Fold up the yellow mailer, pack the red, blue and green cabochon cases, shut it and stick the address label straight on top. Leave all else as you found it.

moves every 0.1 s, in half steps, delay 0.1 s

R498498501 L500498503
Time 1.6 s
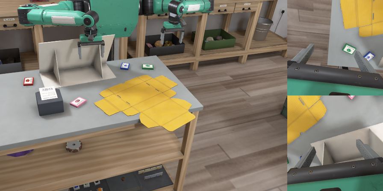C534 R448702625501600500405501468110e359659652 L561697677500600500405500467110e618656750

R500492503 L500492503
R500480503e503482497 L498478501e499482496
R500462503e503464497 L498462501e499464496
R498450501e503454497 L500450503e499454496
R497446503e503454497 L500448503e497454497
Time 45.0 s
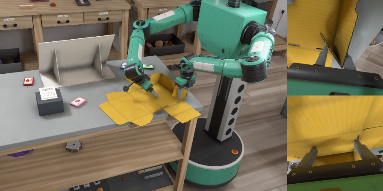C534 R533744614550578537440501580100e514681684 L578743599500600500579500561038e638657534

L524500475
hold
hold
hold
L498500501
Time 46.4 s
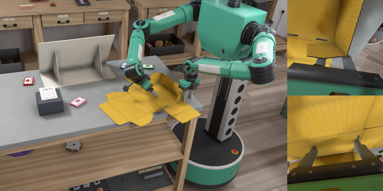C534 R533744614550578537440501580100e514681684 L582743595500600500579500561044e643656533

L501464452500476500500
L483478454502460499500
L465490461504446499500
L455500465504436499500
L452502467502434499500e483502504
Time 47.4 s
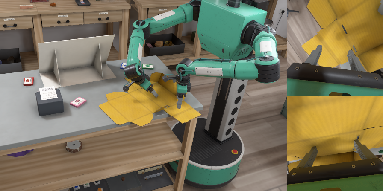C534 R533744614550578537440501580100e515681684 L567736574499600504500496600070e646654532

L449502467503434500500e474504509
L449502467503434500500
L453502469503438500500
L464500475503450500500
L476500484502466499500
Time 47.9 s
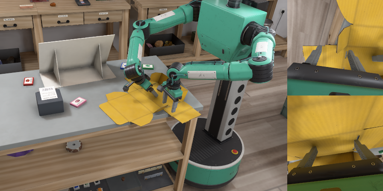C534 R533744614550578537440501580100e514681684 L552737564496600506439493579070e639657534

L486500493500484500500
hold
hold
L500498500500500500500
L500500503505500496500
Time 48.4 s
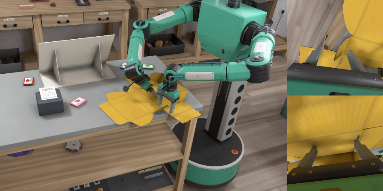C534 R533744614550578537440501580100e514681684 L550738562496600506430493571070e638657534

L496504511526510481500
L491506521551520465500
L482508531561524454500e406556550
L480508538557524453500e382558570
L478512539540518448500
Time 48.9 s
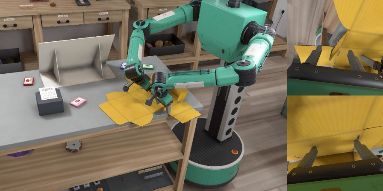C534 R533744614550578537440501580100e514681684 L547739567525589539437484576070e627665540

L482516531522512448500
L488510520509506464500
L496504508502502480500
L500500500498500488500
L500500500498500491500
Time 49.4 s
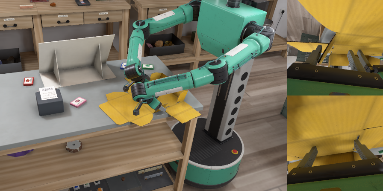C534 R533744614550578537440501580100e514681684 L544741573554568550439491578070e603676559

L498500501498500491500e476502531
L498500501498502491500
L501504504499502490500e467498541
L508510509501502486500e460490552
L504504505501500489500e457482557
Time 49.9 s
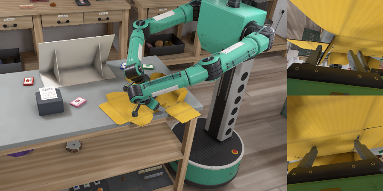C534 R533744614550578537440501580100e514681684 L544742573560563549439497579070e597676566

L495492497496498495500e460482552
L492490494e477492538
Le491508518
hold
L504500499500500500500
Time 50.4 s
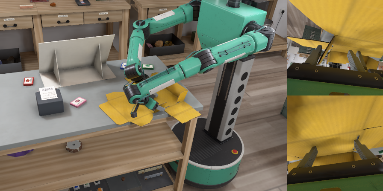C534 R533744614550578537440501580100e514681684 L543741573562562549438500579070e590672575

hold
L503498500500500500460
L504498499500500500460
L507500499500500500460
L507500499500500500460
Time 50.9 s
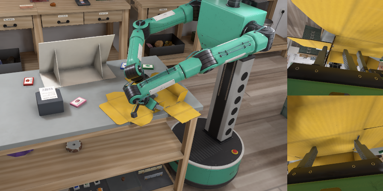C534 R533744614550578537440501580100e514681684 L543741572562562548438500579032e590671575

L506500498500500500476
hold
hold
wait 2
R503518503489498517500 L499498506497500505500e507494486
R500520503476498533500 L502496506493500511500
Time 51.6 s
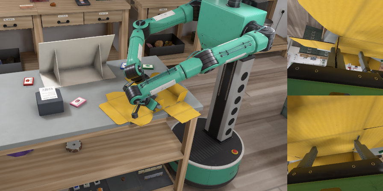C534 R532744614550578537440501580100e514681684 L544741571562562548439501579002e591671574

R500520503469498541500 L505494509485500523500e538430442
R497520503471498543500 L509494511479500531500
R497520503471498543500 L513494513471500540500e572416421
R496518501471500543500 L514494514466500547500e588438416
R497516500471500540500 L517496514463502552500e592454423
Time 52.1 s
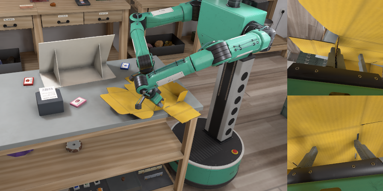C534 R533745615516598512439501579100e507672698 L546740573542585531438502579002e608648554

R497514500474500537500 L518496516460502555500e585448442
R497512500477500532500 L520500517460502555500e570454459
R496506501482500525500 L520502517460502555500e557468471
R497502503485502523500 L518506516460502552500e545486476
R497494503485502523500 L518508516461502551500e524494488
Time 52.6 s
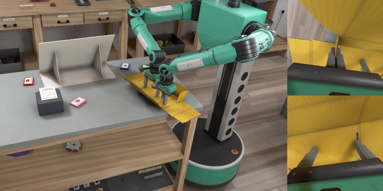C534 R533745615490599491438501579100e505669703 L550739576498600498438501578002e624638544

R484480506481500527500 L517510514463502546500e513520487
R463464512470498533500 L516512513465502545500e505548488
R449462535463490528500 L512510511468500540500e498552488
R446474563462478516500 L508508509478500529500e498550491
R439482574464468507500 L504506507486500517500e501544492
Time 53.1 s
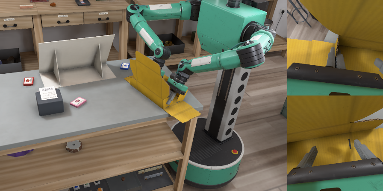C534 R524739619467588465434506575100e502665723 L554741579456583465438500579002e629646539

R436490570467462499500 L501504504494500508500e508536491
R439494543476456496500 L500504500
R452502514487450500500
R476502486493458504500
R501500470498474504500
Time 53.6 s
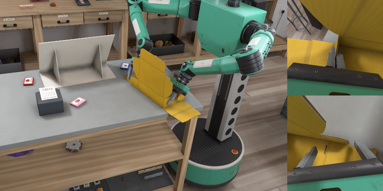C534 R509737630487577437411519542100e503661750 L554741580452579462438500579002e630650538

R520500471501488504500
R529498478
R535500495502504499500
R538498508503510497500
R542498507504518499500
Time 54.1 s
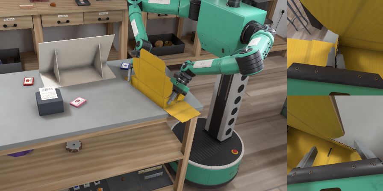C534 R515737626489577437408517536100e503663745 L554741580452579462438500579002e630650538

R546500498506526501500
R535498495504522502500e496516464
R519498495
hold
hold
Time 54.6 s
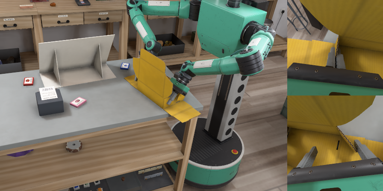C534 R522737626480579442415515550100e502666741 L554741580452579462438500579002e630650538

hold
R509498508497516513460
R517494514494534524460
R523490515493544529460
R522488513492544528460
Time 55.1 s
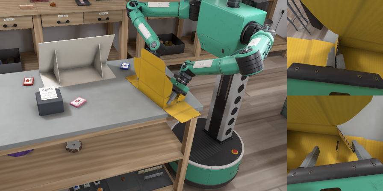C534 R524737628463575445422508563066e502673735 L553741580452579462438500579002e630650538

R519490513494534524460
R515492511496526517477
R508496506498516510500
hold
hold
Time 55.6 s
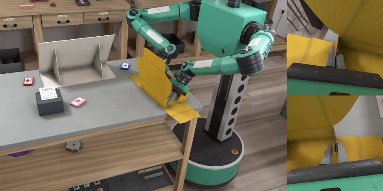C534 R528735630441566453439500579015e503679726 L553741580451579462439500579002e630650538

R501498502
R504498502
R514502504498510501500
R524508506498518501500
R511518501503514495500
R494528492511506485500
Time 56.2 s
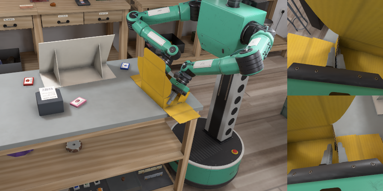C534 R530736631437565457444500583015e504682722 L553741580451579462439500579002e630650538

R482536491515502480500
R485534492513500481500
R492524496507500486500
R499514498503500495500
R501508502502500499500
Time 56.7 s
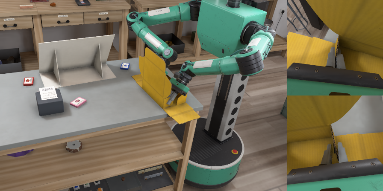C534 R527743629446577466447500585015e504682721 L554741580451579462439500579002e630650538

hold
hold
R501502502498500501485
hold
hold
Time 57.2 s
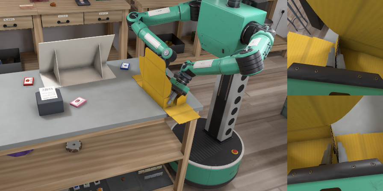C534 R527744629447578467447500585007e504682721 L554741580451579462439500579002e630650538

R503502500500498503500
hold
hold
L500500500500500500538
L501496502501502502500
L501494510516516513500
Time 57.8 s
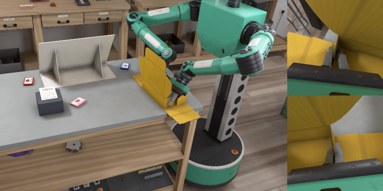C534 R527744629448578466446500584002e504682722 L553741580451579462439500579036e630650538

L501492520528528521500
L494492531521520516500
L481492542509508508500e479508510
L468496553e447504524
Re501498494 L467498554e444506526
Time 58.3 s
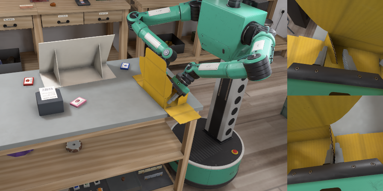C534 R527744629448579467447500584002e504682722 L551740587439577480451483585041e637653535

L474498547e453506521
L483498530
L500500503
L513498478
L526498460
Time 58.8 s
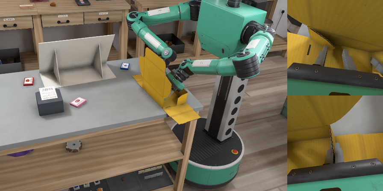C534 R527744629448578466446500584002e504681721 L547740593439577480451483585040e630654538

L531498453e550492479
L530496452e552488478
L528492458e546484483
L522478474502502496500e534472490
L517464489504502492500
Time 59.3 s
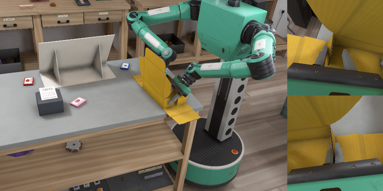C534 R527744629448579466446500584002e504681722 L554739582439577481451483585040e641652534

L518438485509502489500
L532430473518504487500
L550442450528506490500e620468481
L559464430536508493500e651514478
L562492415540508498500e658542483
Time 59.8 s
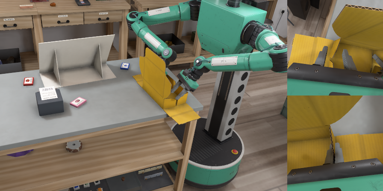C534 R527744629448578466446501584002e504681721 L562725574446584496452473584040e659640530

L561518410540508501500
L556540411535508502500
L549550415531508503500
L537542435524506501500
L525528458516504500500
